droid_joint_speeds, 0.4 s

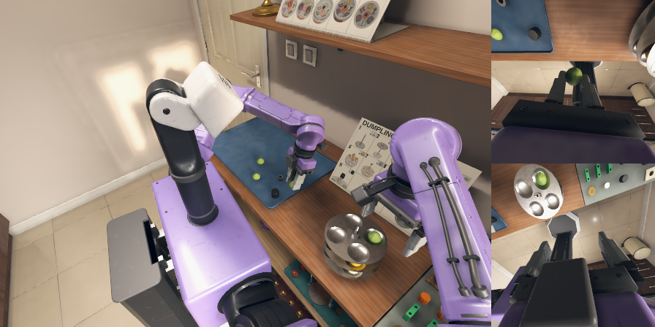R joints 152 54 67 112 0 -131 103, 369 -209 397, 0 0 -100, 0 -100 0, 94. L joints 124 43 65 115 90 107 26, 383 143 211, -24 4 -97, -7 -100 -2, 29. Torso joints 766. Base. Camera 22 -379 863, 27 71 -66, 90 -43 -10

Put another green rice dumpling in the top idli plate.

[0.00, 0.00, 0.00, 0.00, 0.00, 0.00, 0.00, 0.00, -0.22, -0.74, 0.23, -0.55, 0.16, -0.13, 0.46, 0.70, 0.000, 0.000, 0.000, 0.000]
